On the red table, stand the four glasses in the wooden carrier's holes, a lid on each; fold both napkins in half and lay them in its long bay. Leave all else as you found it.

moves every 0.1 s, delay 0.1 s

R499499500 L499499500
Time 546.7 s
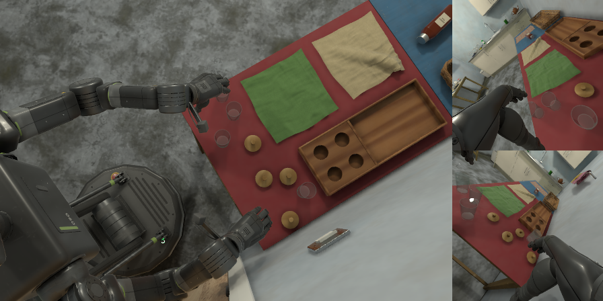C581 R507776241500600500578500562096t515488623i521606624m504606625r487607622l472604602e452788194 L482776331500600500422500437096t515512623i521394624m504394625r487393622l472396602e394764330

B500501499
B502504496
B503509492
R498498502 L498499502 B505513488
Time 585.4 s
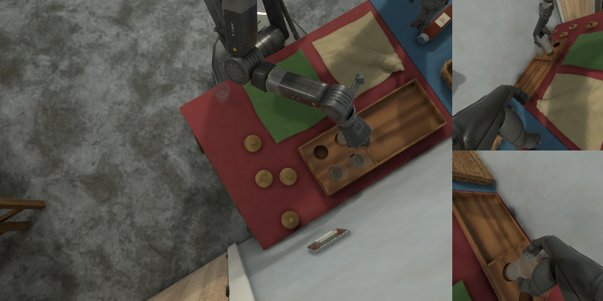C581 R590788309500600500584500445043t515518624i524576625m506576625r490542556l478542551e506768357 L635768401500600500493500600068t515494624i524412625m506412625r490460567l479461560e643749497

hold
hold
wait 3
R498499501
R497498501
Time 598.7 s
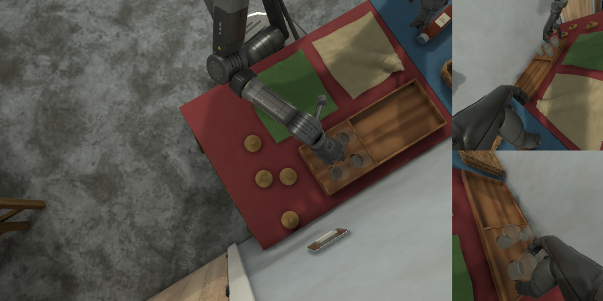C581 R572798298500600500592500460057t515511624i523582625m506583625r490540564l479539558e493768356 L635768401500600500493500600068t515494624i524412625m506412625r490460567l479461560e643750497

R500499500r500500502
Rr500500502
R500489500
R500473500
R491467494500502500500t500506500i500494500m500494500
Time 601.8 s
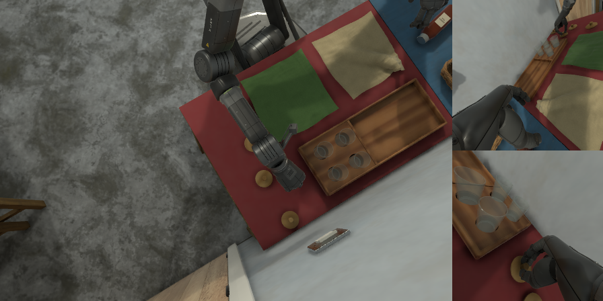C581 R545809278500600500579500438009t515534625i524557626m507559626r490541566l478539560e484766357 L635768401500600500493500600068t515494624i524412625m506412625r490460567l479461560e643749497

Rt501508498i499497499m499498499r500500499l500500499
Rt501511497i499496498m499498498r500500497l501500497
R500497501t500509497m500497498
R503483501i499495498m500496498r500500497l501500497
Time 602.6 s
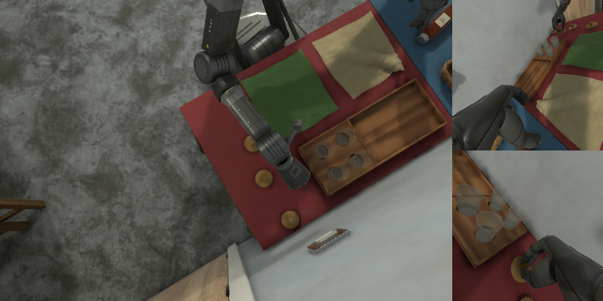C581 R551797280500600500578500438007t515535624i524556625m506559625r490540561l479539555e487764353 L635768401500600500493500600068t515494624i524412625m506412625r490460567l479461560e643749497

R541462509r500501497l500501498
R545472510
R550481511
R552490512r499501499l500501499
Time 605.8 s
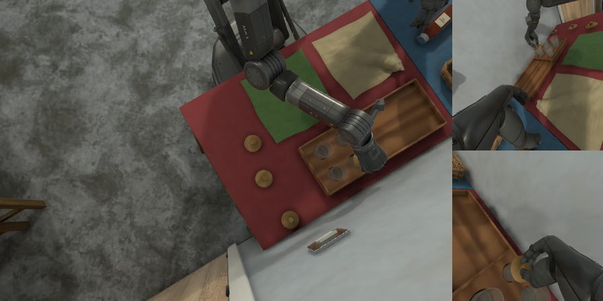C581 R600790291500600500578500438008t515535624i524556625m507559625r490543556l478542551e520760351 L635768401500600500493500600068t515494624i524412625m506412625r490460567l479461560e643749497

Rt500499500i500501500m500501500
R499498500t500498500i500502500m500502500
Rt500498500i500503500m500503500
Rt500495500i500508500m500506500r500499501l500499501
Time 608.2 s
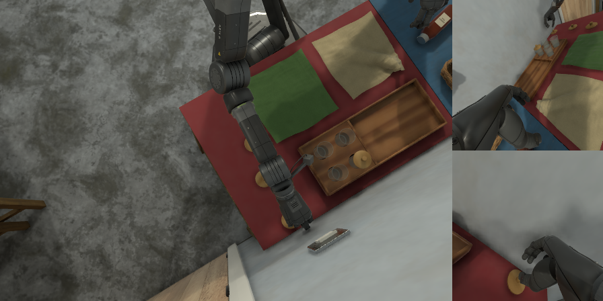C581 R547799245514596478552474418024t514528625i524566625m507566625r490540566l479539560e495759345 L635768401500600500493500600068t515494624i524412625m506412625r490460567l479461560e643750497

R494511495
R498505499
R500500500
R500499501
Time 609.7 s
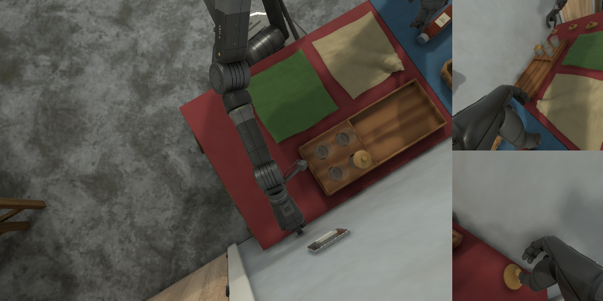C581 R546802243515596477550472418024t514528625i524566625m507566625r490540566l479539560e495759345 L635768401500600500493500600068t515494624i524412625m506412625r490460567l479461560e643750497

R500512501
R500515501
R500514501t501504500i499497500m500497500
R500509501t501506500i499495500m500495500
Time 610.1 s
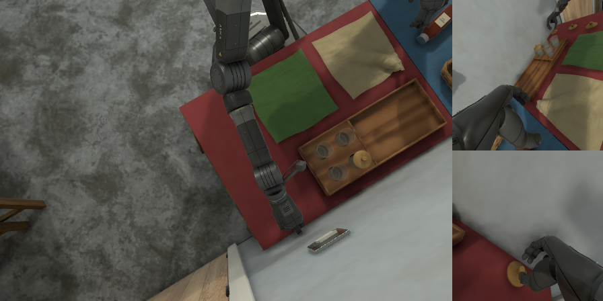C581 R546807243515596477550473418024t515528625i524566625m507566625r490540566l479539560e496759345 L635768401500600500493500600068t515494624i524412625m506412625r490460567l479461560e643750497

R500504501t500506500i500495500m500495500
Rt500505500i500495500m500495500
Rt500506500i500495500m500497500
Rt500505500i500495500m499500500
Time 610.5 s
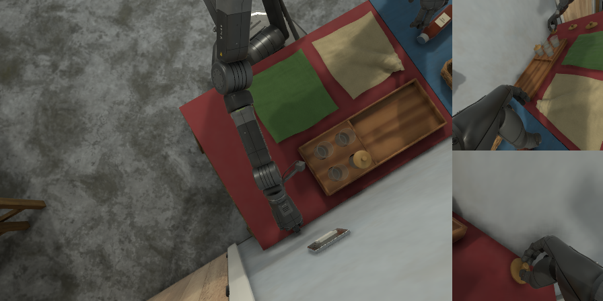C581 R546809244515596476550472418011t515534625i524560626m507561626r490540566l479539560e497759345 L635768401500600500493500600068t515494624i524412625m506412625r490460567l479461560e643750497

Rt500502499i500499500m500498499
Rt500506498i499498499m500495498l500500499
Rt501510496i499496498m500493497r500500497l500500498
R500498500t501512496i499495498m499493497l501500497
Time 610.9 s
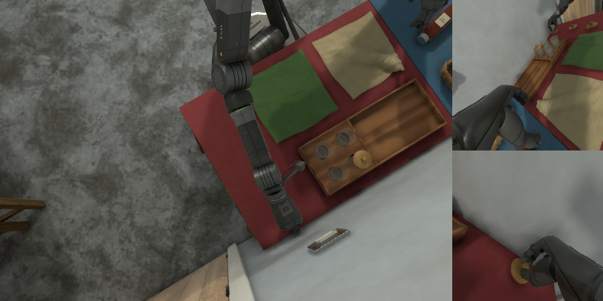C581 R546809244515596477550472418008t515536625i524558625m507561625r490540565l479539559e497759345 L635768401500600500493500600068t515494624i524412625m506412625r490460567l479461560e643750497

R501486502r500500497
R505473506500499500500r500500497l501501497
R515468516500498500500
R525471526500496500500r500500497l500500498
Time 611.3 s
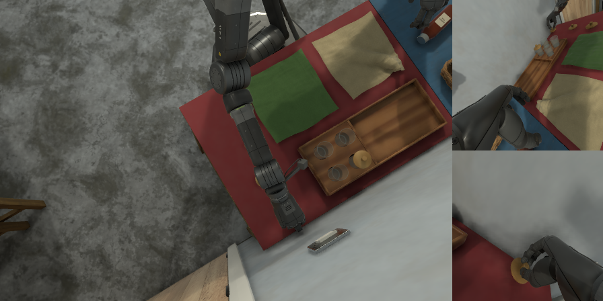C581 R549801246515596477551473419008t515536624i524558625m506560625r490540561l479540555e495760347 L635768401500600500493500600068t515494624i524412625m506412625r490460567l479461560e643750497

R531472531500496500500r500501497l500500498
R531472531500496500500 L500499501
R531472532500495500500r500501497l500501498
R530474531500495500500
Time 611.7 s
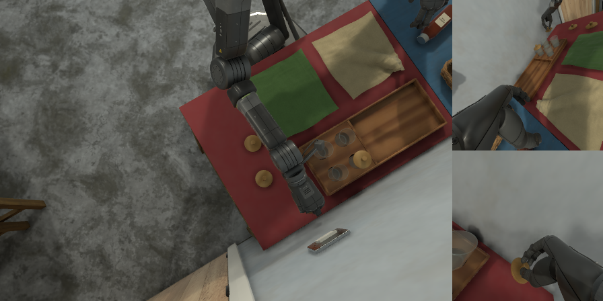C581 R562790260516596477556472422008t515537624i524558625m506560625r490541558l479540553e496764352 L635768401500600500493500600068t515494624i524412625m506412625r490460567l479461560e643750497

R532477532500496500500
R533480533500496500500r500501499l500501499e516506510
R534485534500495500500e517507511
R532490533500495500500
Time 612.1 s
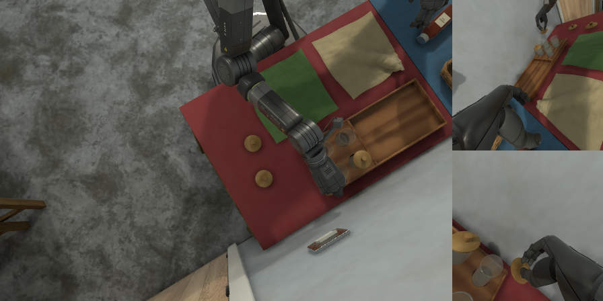C581 R575781274517596478561472426008t515537624i524558625m506560625r490542556l478541551e502767356 L635768401500600500493500600068t515494624i524412625m506412625r490460567l479461560e643749497

R523500524501496500500
R513507513
R505508506
R502504503
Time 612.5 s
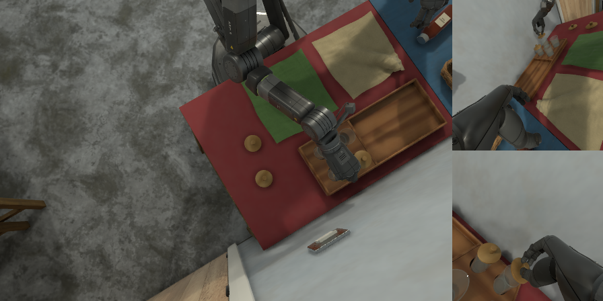C581 R582783281518596480564473428008t515537624i524558625m506560625r490542556l478541551e505769359 L635768401500600500493500600068t515494624i524412625m506412625r490460567l479461560e643750497

hold
hold
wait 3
R498499499
hold
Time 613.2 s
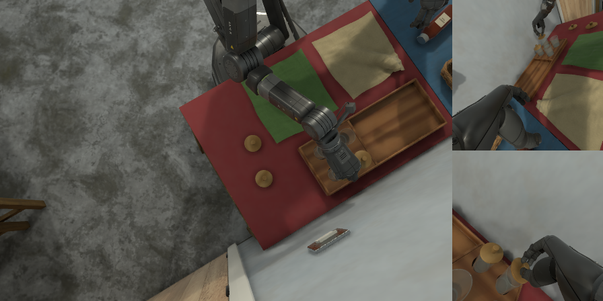C581 R583783281518596480564473428008t515537624i524558625m506560625r490542556l478541551e505769359 L635768401500600500493500600068t515494624i524412625m506412625r490460567l479461560e643750497

hold
hold
R499508500t499511496i499495498r499501499
R498516501
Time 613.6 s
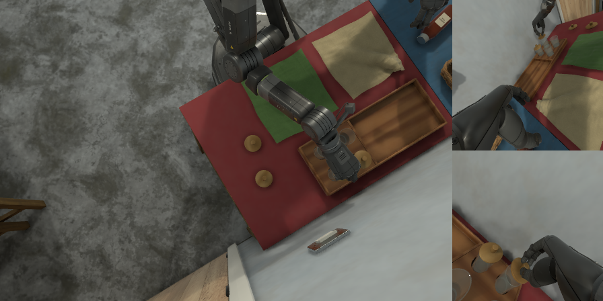C581 R582783281518596479564473428007t515537624i524558625m506560625r490542556l478541551e505769359 L635768401500600500493500600068t515494624i524412625m506412625r490460567l479461560e643750497

R498516501
R499510501
R500505501
R500502501
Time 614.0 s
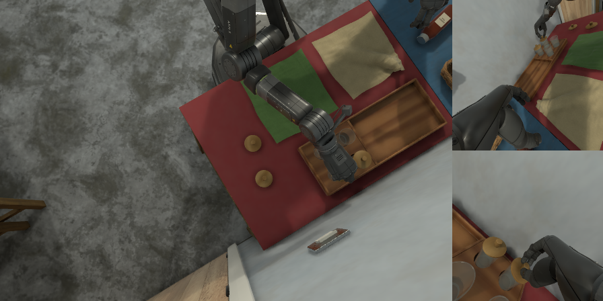C581 R582789281518596479564473428007t514537624i524557625m506561625r490543556l478541551e504770361 L635768401500600500493500600068t515494624i524412625m506412625r490460567l479461560e643750497

hold
R499501500
Rt501508498i499497499m500495498
Rt500503500i500499500m500498500
R499500500t500499500i500501500m500501500
R499500500t500498500i500501500m500501500
R500499500t500498500i500502500m500502500
Rt500497500i500502500m500502500
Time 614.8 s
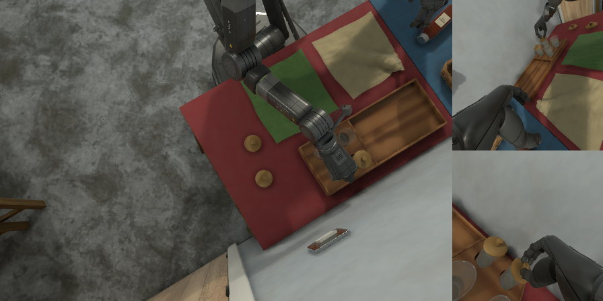C581 R582789281518596480564473428011t514536624i524559625m506563626r490543556l478541551e504770361 L635768401500600500493500600068t515494624i524412625m506412625r490460567l479461560e643750497

Rt500492500i500506500m500505500r500499501l500499501
Rt500491500r500499502l501498503
Rt501491500m500501499r500498506l501498505
R499500500t501493500r500499504
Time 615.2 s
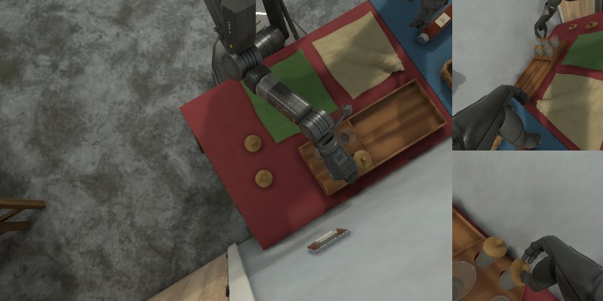C581 R582789281518596479564473428022t514529624i524565625m506567625r490541559l479539554e504770361 L635768401500600500493500600068t515494624i524412625m506412625r490460567l479461560e643750497

Rt501494501i500501500
Rm501500500r500500502l500500502
R498492500
R497477501r500500502l500500502
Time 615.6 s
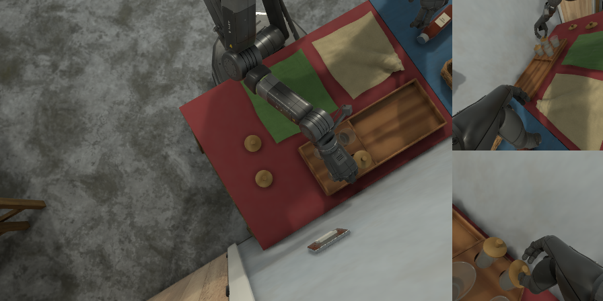C581 R582788281518596480564473428027t515524624i524566625m506566625r490541562l478539557e504770360 L635768401500600500493500600068t515494624i524412625m506412625r490460567l479461560e643750497

R486472505501500501500t500501500r500500502l501500502
R468484512503501502500t500503500r500500502
R454499518504502503500t500504500r500500502
R449508520504502504500l500500501
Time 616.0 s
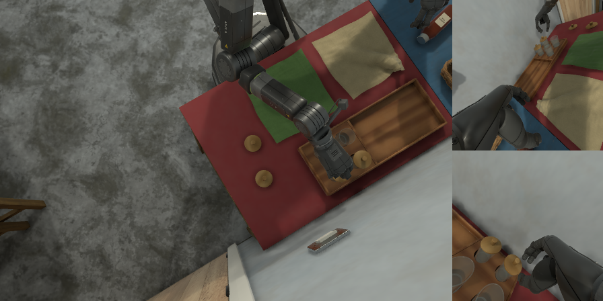C581 R570782285515597483563477426025t516526624i524566625m507566625r490541565l479539559e496771361 L635768401500600500493500600068t515494624i524412625m506412625r490460567l479461560e643750497

R450513520505501504500
R451515519505502504500
R451515519505502504500
R451515519505502504500
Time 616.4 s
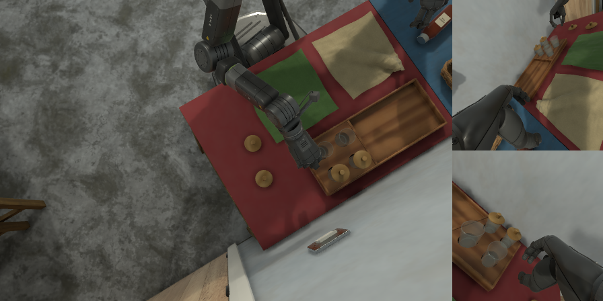C581 R549788293509599488562485423024t516527624i524566625m507566625r490541565l478539560e479772369 L635768401500600500493500600068t515494624i524412625m506412625r490460567l479461560e643750497

R451515519505502504500e466498525
R452515519505502504500e468496526
R452516520506502504500e468494526
R451516519505501504500e468492526
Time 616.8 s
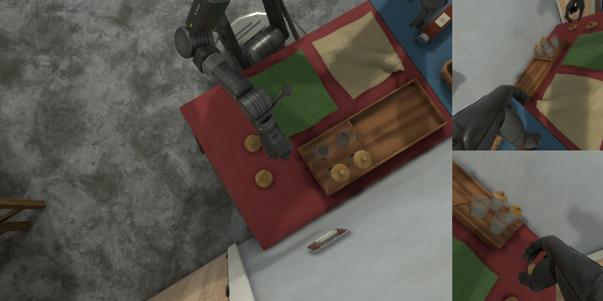C581 R528794301504600495561494421024t516527624i524566625m507566625r490541565l478539560e465770380 L635768401500600500493500600068t515494624i524412625m506412625r490460567l479461560e643749497

R459516515504501503500
R475516509503501502500
R488514505
R496509502
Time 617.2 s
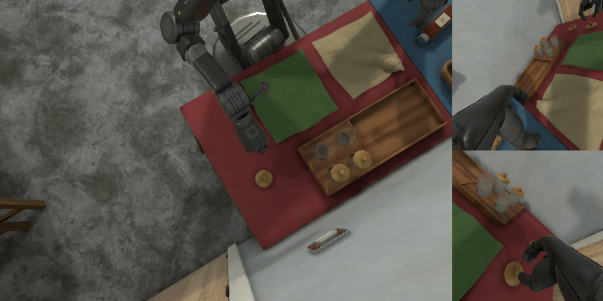C581 R516801306501600500560499420024t516527624i524566625m507566625r490541565l478539560e457768387 L635768401500600500493500600068t515494624i524412625m506412625r490460567l479461560e643750497

hold
hold
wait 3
R502500499
hold
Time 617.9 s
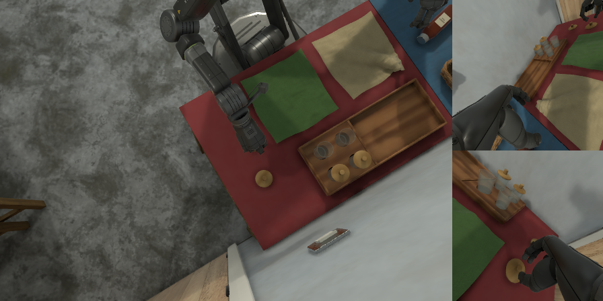C581 R516802306500600500560499420024t516527624i524566625m507566625r490541565l478539560e457768388 L635768401500600500493500600068t515494624i524412625m506412625r490460567l479461560e643750497

hold
hold
R501506500
R501513500
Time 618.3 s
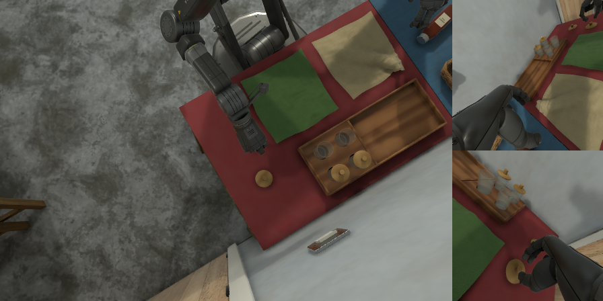C581 R516803306500600500560499420024t516527624i524566625m507566625r490541565l478539560e458769388 L635768401500600500493500600068t515494624i524412625m506412625r490460567l479461560e643750497

R501516500
R500515500t499503500i500498500m500498500
R500511499t499505500i500496500m500496500
R500505499t500505500i500496500m500496500
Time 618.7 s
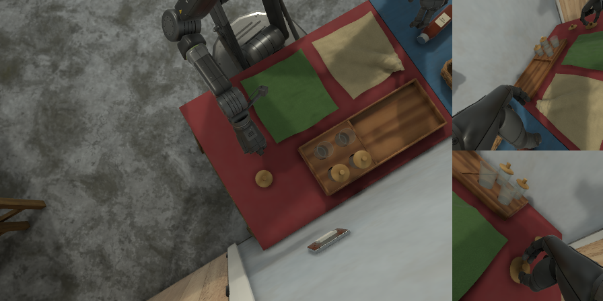C581 R516809306500600500560500420019t515530624i524564625m507564625r490541565l478539560e458769389 L635768401500600500493500600068t515494624i524412625m506412625r490460567l479461560e643750497

Rt500505500i500495500m500496500
R501500500t500505500i500496500m500496500
Rt500505500i500495500m500496500
Rt500501500i500495500m500495500
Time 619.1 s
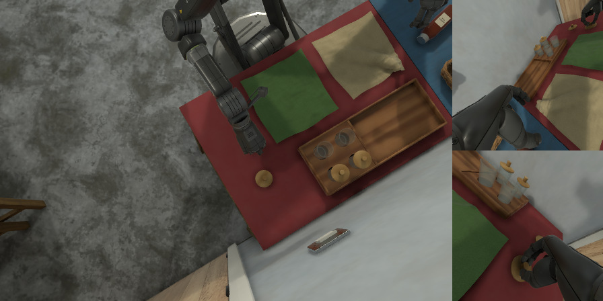C581 R516810306500600500560499420010t515535625i524559625m507560625r490541565l478539560e459769389 L635768401500600500493500600068t515494624i524412625m506412625r490460567l479461560e643750497

Rt500502499i500499500m500499500
Rt501507498i499499499m499498499l500500499
R501497500t501512496i499497498m499497498r500500497l501500497
R505485500t501513496i499495498m500495497
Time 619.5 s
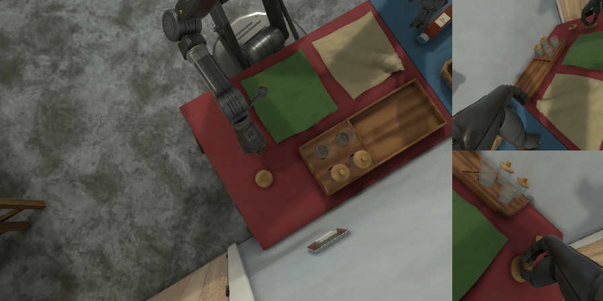C581 R516809306500600500560500420008t515536624i524558625m506559625r490541565l478539559e459769389 L635768401500600500493500600068t515494624i524412625m506412625r490460567l479461560e643750497

R512471500500499501500r500500497l501501497
R528467500500498501500r500500497l501501497
R543471501500497500500m499494498
R550474501500497500500r500500497l500500498
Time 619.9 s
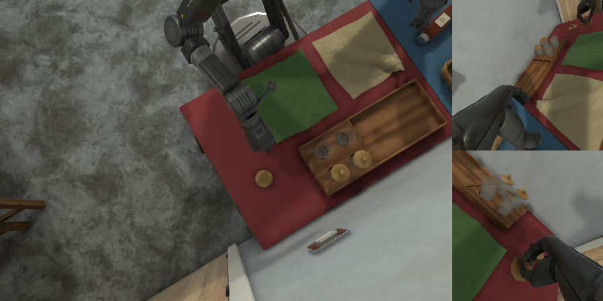C581 R527797307500600499562500421007t515537624i524558625m506560625r490541561l479540555e463770382 L635768401500600500492500600068t515494624i524412625m506412625r490460567l479461560e643750497

R552475501501497500500
R552474501501496500500r500501497l500500498
R552475501500496499500
R553478501500496499500
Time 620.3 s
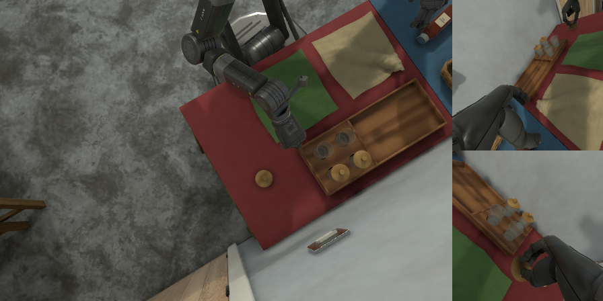C581 R548787307500600500566500425007t515537624i524558625m506559625r490541558l479540553e478772370 L635768401500600500493500600068t515494624i524412625m506412625r490460567l479461560e643750497

R554482502500496500500r500501498l500501499e546500479
R555488502500496500500
R556492502500496500500
R555495501500496499500r499501499l500501499
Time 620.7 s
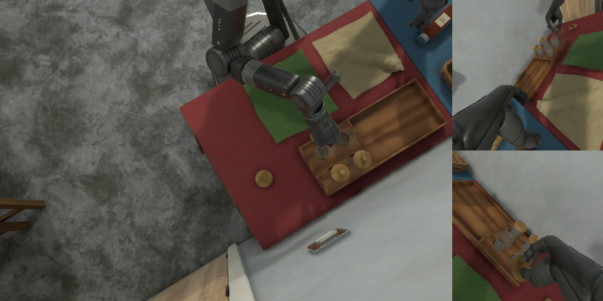C581 R572782308499600500570501429007t515537624i524558625m506559625r490542556l478541551e497771362 L635768401500600500493500600068t515494624i524412625m506412625r490460567l479461560e643749497

R552496501500497499500
R538502502500498499500
R523507501499498500500
R509508500
